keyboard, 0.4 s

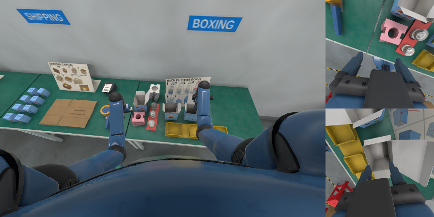R 273 772 488, 0 100 0, 15 0 99, 52. L -281 753 379, 0 100 0, 99 0 12, 94. Base. Camera 990, 0 87 50, 100 0 0

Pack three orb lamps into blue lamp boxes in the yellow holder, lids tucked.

R> d1 f9 s1
